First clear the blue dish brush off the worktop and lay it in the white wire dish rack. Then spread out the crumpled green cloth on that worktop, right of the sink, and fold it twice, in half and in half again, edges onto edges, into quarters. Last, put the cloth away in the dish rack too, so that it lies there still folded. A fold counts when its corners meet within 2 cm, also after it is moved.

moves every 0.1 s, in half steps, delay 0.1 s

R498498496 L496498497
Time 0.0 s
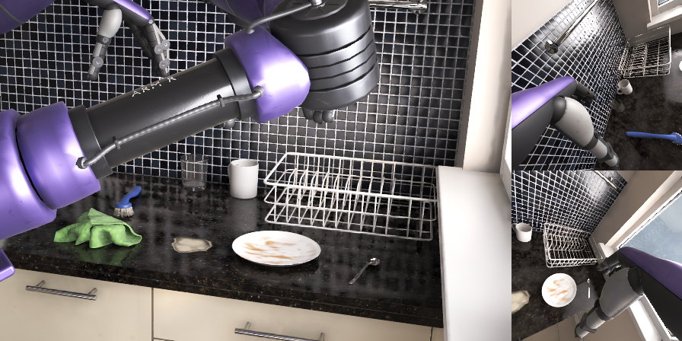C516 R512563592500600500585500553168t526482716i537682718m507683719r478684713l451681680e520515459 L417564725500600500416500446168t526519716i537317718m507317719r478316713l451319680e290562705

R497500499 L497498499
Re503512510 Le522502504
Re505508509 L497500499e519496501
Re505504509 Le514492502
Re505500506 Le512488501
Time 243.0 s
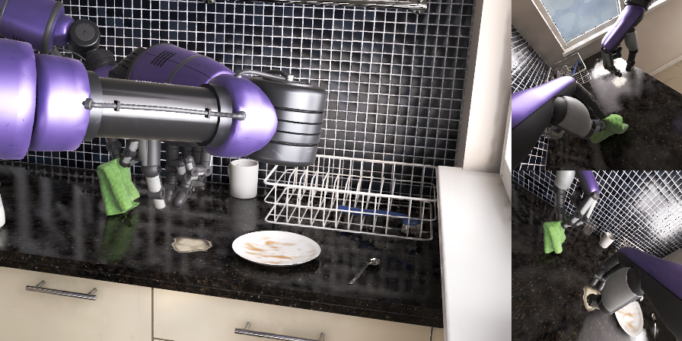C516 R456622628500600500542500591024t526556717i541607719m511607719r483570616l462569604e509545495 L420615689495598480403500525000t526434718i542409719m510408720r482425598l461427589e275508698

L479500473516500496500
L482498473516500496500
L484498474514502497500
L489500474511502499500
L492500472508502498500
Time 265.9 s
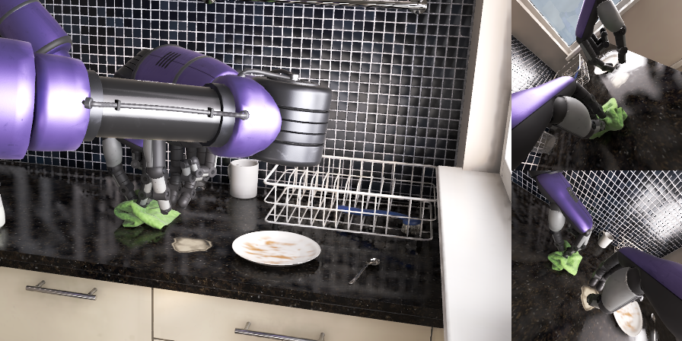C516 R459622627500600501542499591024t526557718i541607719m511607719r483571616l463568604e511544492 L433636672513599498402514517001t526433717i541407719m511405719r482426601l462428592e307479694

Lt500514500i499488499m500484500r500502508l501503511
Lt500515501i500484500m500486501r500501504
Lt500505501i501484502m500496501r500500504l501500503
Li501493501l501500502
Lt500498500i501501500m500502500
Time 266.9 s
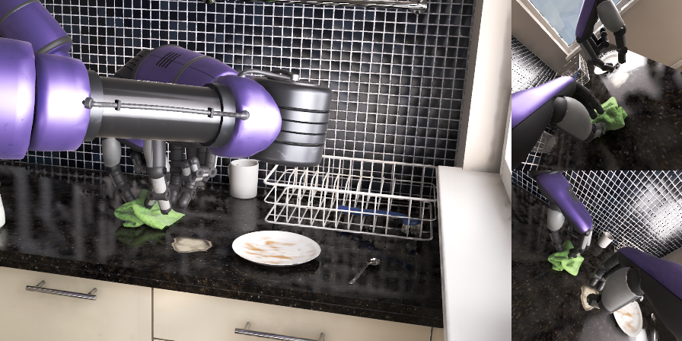C516 R459622627500600501542499591024t526557718i541607719m511607719r483571616l463568604e511544492 L433636673513599498402513517023t527440717i541389719m511391719r483429610l463430599e307479694

L496496497
L496478497t500504501i500499500m500499500r500500499l501500499
L499458498t500509501i500496500m500495500r500500503l500501503
L512444496501504506500t499513500i500494500m500492500l500502507
L525444491503508514500t500511500i500494500m500493500r500500504
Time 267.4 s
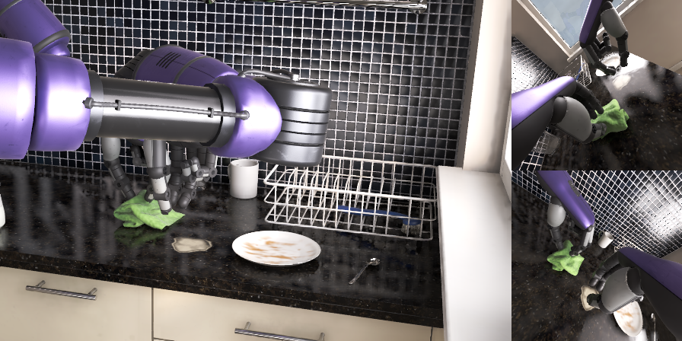C516 R458622627500600501542499591024t526557718i541607719m511607719r483571616l463568604e511544492 L433629672513599498402513517035t526448718i541386719m511387719r483429610l463431600e305474692

L534454491502508517500r500500504l500500503
L531466490503506514500l501500501e570482488
L517480493502504508500r499500503
Lr500501503
Lr500501502
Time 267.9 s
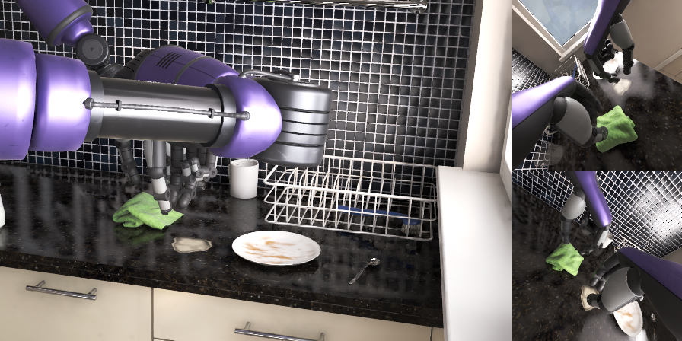C516 R458622627500600501542499591024t526557718i541607719m511607719r483571616l463568604e511545492 L439622671501600499403502522045t527454717i541382719m511383719r483429615l463432604e316465687

hold
hold
hold
L506508495503502505500t500499500
L518522491505504513500t500493499i500503499m500503499r500500497l500500498e589512498
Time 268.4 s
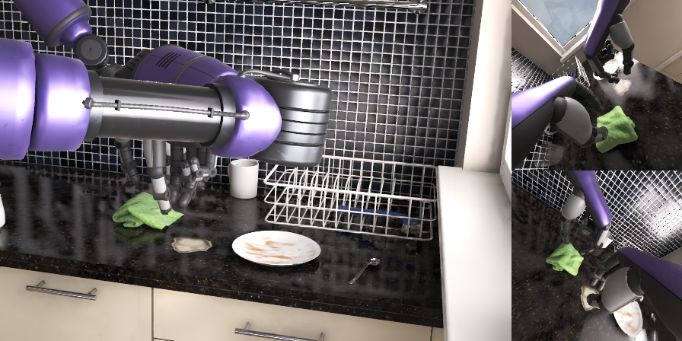C516 R458622627500600501542499591024t526557718i541607719m511607719r483571616l463568604e511545492 L439623671501600500403501523045t526454717i541382719m511383719r483430616l463432604e318465687

L530534484507504521500t500498500i500501500m500501500r499500500l501500500e618516492
L534538482506506524500t500492498i499504499m500504499r500499497l500499497e627522488
L524534485506506520500t500502501i500501501m500500501r500500502l500500501e608528491
L514526488506504511500t500498500i500501500m500501500r500499500l501500500e574534500
L505522493505500502500t500504501i501499501m500499501r500500502l501501502e545538508
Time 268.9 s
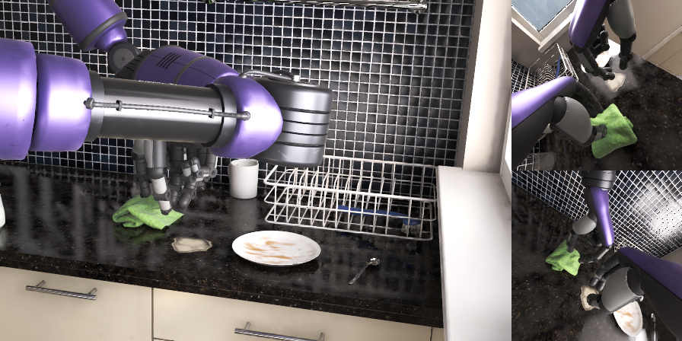C516 R459622627500600501542499591024t526557718i541607719m511607719r483571616l463568604e511544492 L445632668481598504406480527038t526449717i541385719m511385719r483430615l463432603e342466683

L503522496e526544516
L499522498l500500501
L497524499
L498522496e515552524
L498520496e513554525
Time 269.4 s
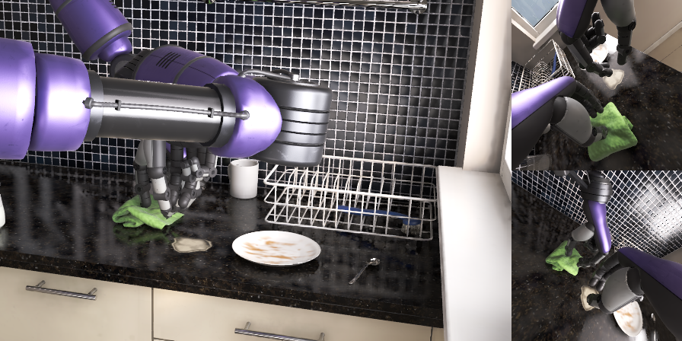C516 R459622627500600501542499591024t526557718i541607719m511607719r483571616l463568604e511544492 L446639668481598505405481526040t526451717i542384720m511385719r483429615l463432604e345470684

L497512499e512544519
Le508538516
Lt499501501
hold
hold
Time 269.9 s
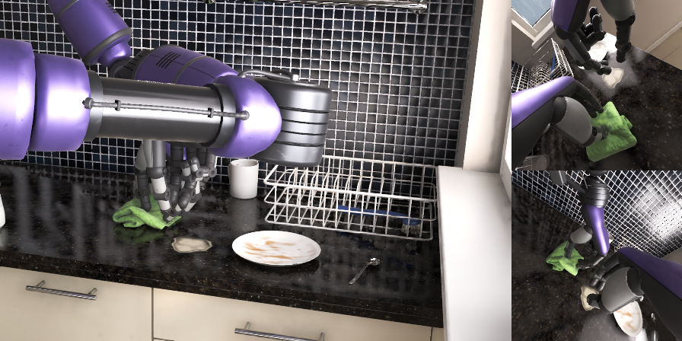C516 R459622627500600501542499591024t526557718i541607719m511607719r483571616l463568604e511544492 L446640668482598505405481526041t526451718i542384720m511385719r483429615l463432604e346471685

L498502496500502500500t500495500i500506500m500505500
L498502496501502502500t500494500
L496502497502500504500t500494500i500506500m500505500e511542517
L500502496502500504500t500494500i500506500m500505500e510544519
L501502497500500504500t500493499i500506500m500505500
L501500497500500504500t500492499i500506500m500505500
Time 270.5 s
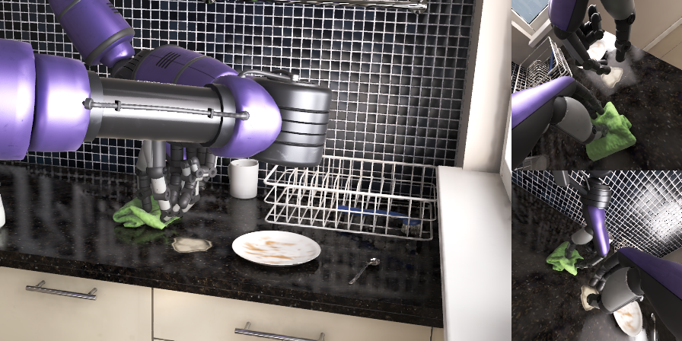C516 R458622627500600501542499591024t526557718i541607719m511607719r483571616l463568604e511544492 L446641668478597506406477527028t526447719i542393720m511392719r483429615l463432604e346473686

L501502497502500504500t500492499i499506500m500505500e515542515
L501502497502500504500i500506500m500505500e513542516
L498502496502500504500t500494500i500506500m500505500e513542516
L499500498501500502500t500499500i500506500m500505500e512540514
L499500498501500502500i500507500m500505500e512540514
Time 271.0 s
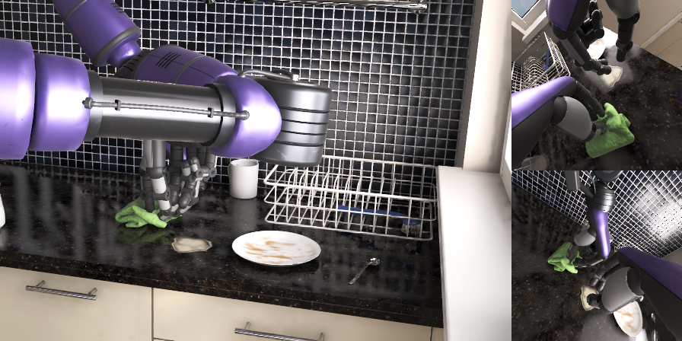C516 R459622627500600501542499591024t526557718i541607719m511607719r483571616l463568604e511544492 L446641668473596507408472526014t526441718i542402720m511399719r483429615l463432604e347476687

L501500497502500504500t500500499i500507499m500506500e513544516
L499502498502500504500i500508499m500506500e515544515
L498502496i499506499m500506499e513546516
L499500498501500502500m500506500e510542515
Lm500506500e512542514
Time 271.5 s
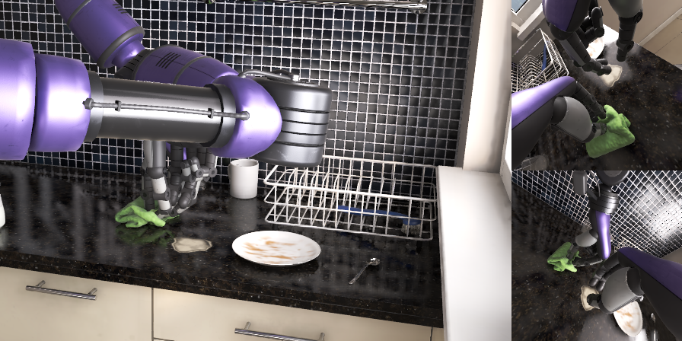C516 R459622627500600501542499591024t526557718i541607719m511607719r483571616l463568604e511545492 L446641668470595508409469526007t526443718i542411720m511408719r483429615l463432604e347480689

Lt501489497i499505498m499503498r500500498l500500498
Lt502480495i498509497m499506496r500500495l501500495
Lt502473492i497512496m499509494r500500495l501499495
Lr500500495l502499496
Lr500500495l501499496
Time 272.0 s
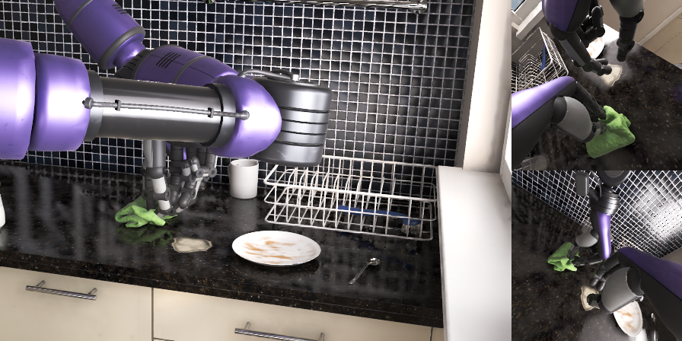C516 R459622627500600501542499591024t526557718i541607719m511607719r483571616l463568604e511544492 L446641668469595509409468526001t526439717i542413719m511410719r483430611l463431600e346481689

L496498497r500499495l501499496
L496490497t503475493r499499495l500499496
L496478497r499499495l500499496
L496470497498500496500r499499495l500499496
L495466498498500492500m499511495r500499495l500499496
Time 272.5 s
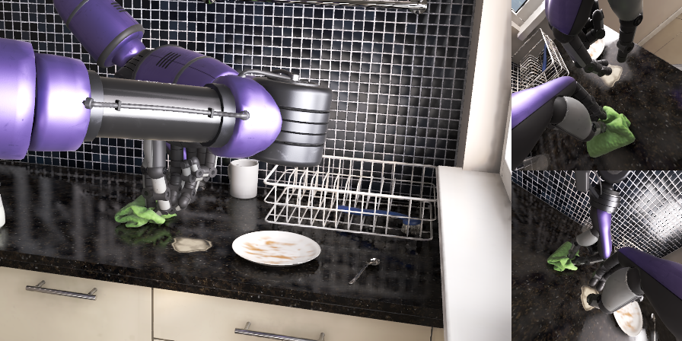C516 R459622627500600501542499591024t526557718i541607719m511607719r483571616l463568604e511544492 L446638667470595508408469526001t526438718i542413720m511410719r483429603l462429593e343480690

L488454504497500486500r500498497l500499497
L484442504495500482500t502475492r500498498l500498498
L484444504493500483500r499497498
L488458504495500487500
L493480504497500495500r499498499
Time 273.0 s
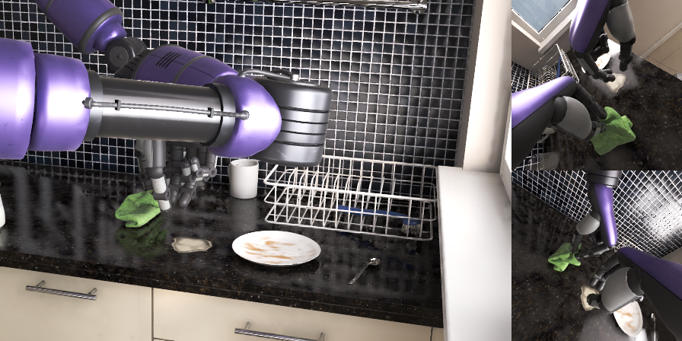C516 R458621627500600501542499591024t526557718i541607719m511607719r483571616l463568604e511544492 L444626668485599505405484527001t526438718i542412720m512410719r483426599l461427589e322479694

hold
Lm498512494
hold
Lr500499499
hold
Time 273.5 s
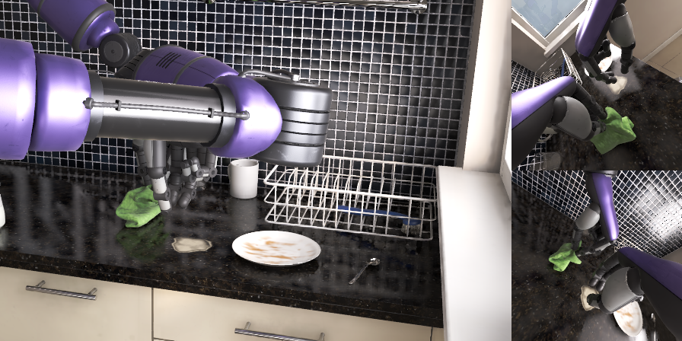C516 R459622627500600501542499591024t526557718i541607719m511607719r483571616l463568604e511544492 L444624668486599504405485527001t526438718i542412720m511410719r482425598l461427589e321480694

L495488498
L488470502499500498500
L481450503500498496500
L475434504499498494500
L471428506498498496500
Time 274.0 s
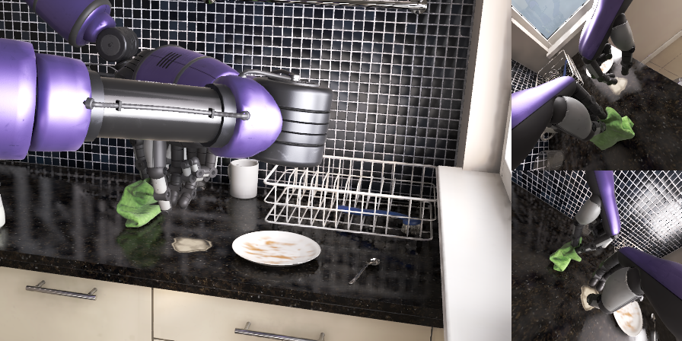C516 R458622627500600501542499591024t526557718i541607719m511607719r483571616l463568604e511544492 L442617669489599503404488526000t526438718i542412720m511410720r482425598l461427589e310479694

L470428507498500496500
L464430510498498496500
L455432512497498499500
L443436516498498501500
L435442518498498501500
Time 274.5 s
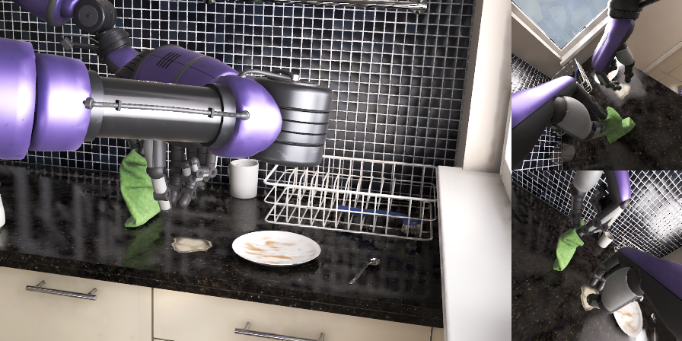C516 R459622627500600501542499591024t526557718i541607719m511607719r483571616l463568604e511544492 L433598671496600502403496525000t526437718i542412720m511410720r482425598l461427589e286484694

L430446521498498501500
L427448520498498501500
L426454518499498503500
L424462519498498505500
L425472521499498507500
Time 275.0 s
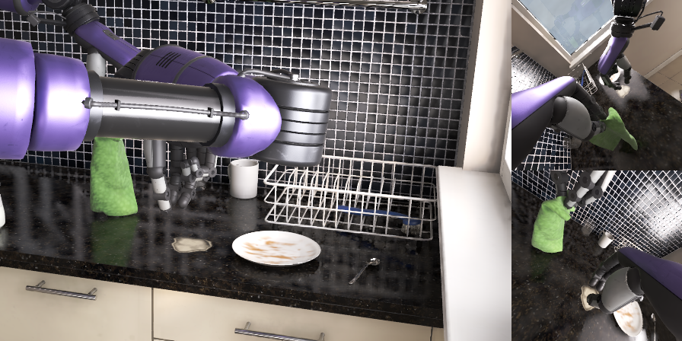C516 R458622627500600501542499591024t526557718i541607719m511607719r483571616l463568604e511544492 L416585676503600501403502522000t525437718i542412720m511409720r482425598l461427589e257508692

L426486518
L428494517
L429500515
L434502512
L444502509498504510500
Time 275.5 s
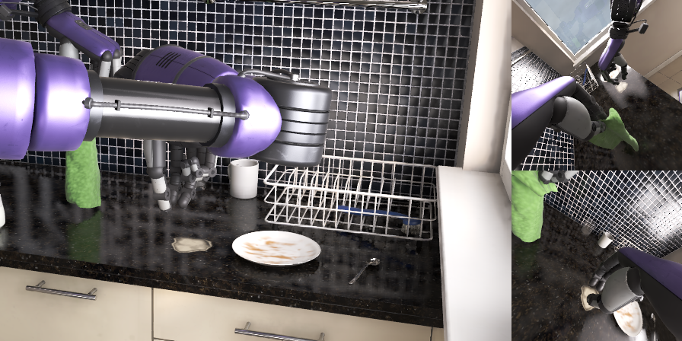C516 R459622627500600501542499591024t526557718i541607719m511607719r483571616l463568604e511545492 L400582681504600500402504520000t525437718i542412720m511409720r482425598l461427589e247548687

L459500503
L478500498
hold
hold
hold
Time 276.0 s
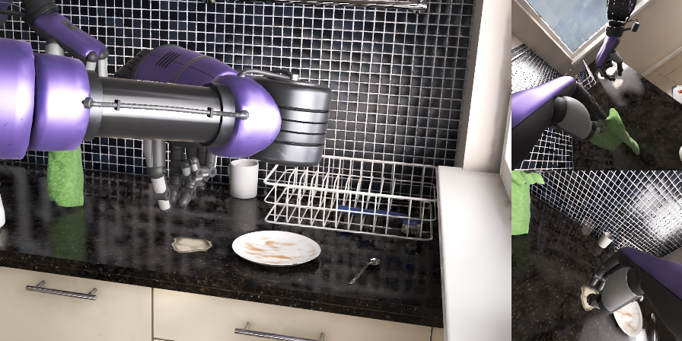C516 R459622627500600501542499591024t526557718i541607719m511607719r483571616l463568604e511544492 L393583682500600500402501522000t525437718i542412720m511409720r482425598l461427589e247550686

hold
hold
hold
hold
hold
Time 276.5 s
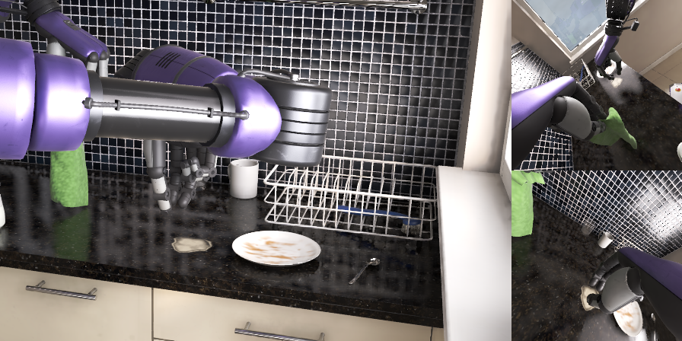C516 R459622627500600501542499591024t526557718i541607719m511607719r483571616l463568604e511544492 L393583682499600500402499522000t525437718i542412720m511409720r482425598l461427589e247549686

hold
hold
hold
hold
hold
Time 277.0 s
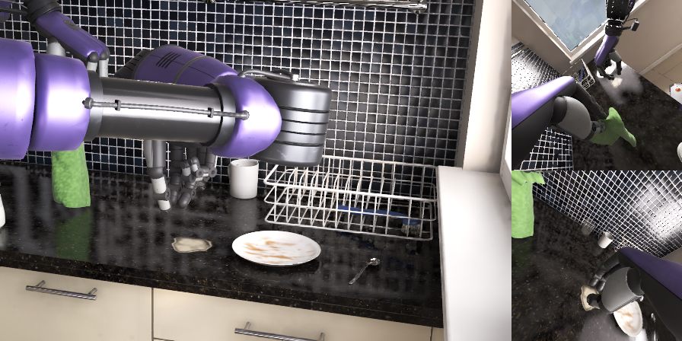C516 R459622627500600501542499591024t526557718i541607719m511607719r483571616l463568604e511544492 L393583682499600500402499522000t525437718i542412720m511409720r482425598l461427589e247549686

hold
hold
hold
hold
hold
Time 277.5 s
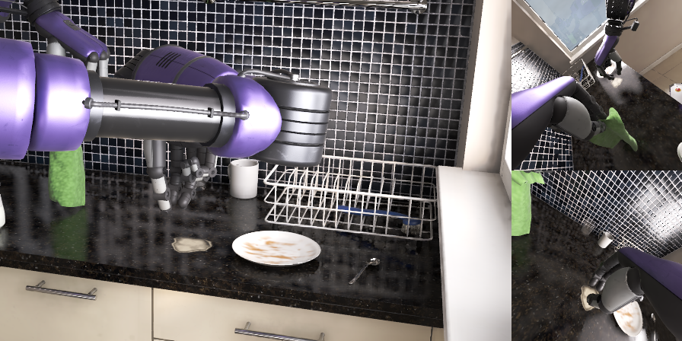C516 R459622627500600501542499591024t526557718i541607719m511607719r483571616l463568604e511544492 L393583682499600500402499522000t525437718i542412720m511409720r482425598l461427589e247549686

hold
hold
hold
hold
hold
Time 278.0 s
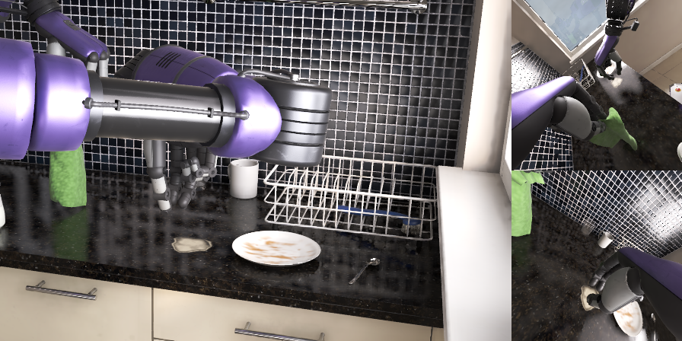C516 R459622627500600501542499591024t526557718i541607719m511607719r483571616l463568604e511544492 L393583682499600500402499522000t525437718i542412720m511409720r482425598l461427589e247549686

hold
hold
hold
hold
hold
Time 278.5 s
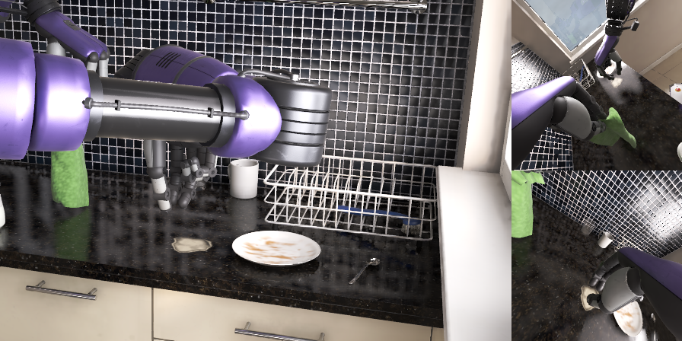C516 R459622627500600501542499591024t526557718i541607719m511607719r483571616l463568604e511544492 L393583682499600500402499522000t525437718i542412720m511409720r482425598l461427589e247549686

hold
hold
hold
hold
hold
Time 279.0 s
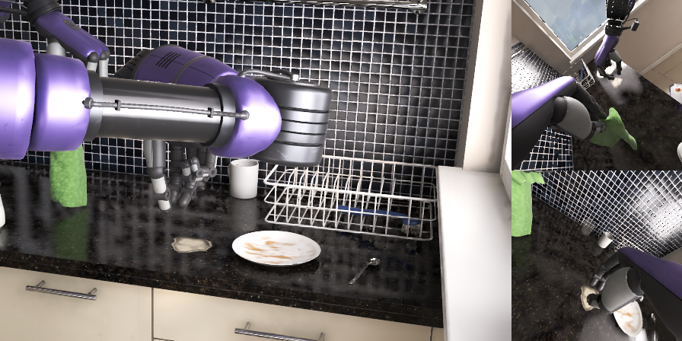C516 R459622627500600501542499591024t526557718i541607719m511607719r483571616l463568604e511544492 L393583682499600500402499522000t525437718i542412720m511409720r482425598l461427589e247549686

hold
L513506491
L531516486
L544520484
L548520484e534338523
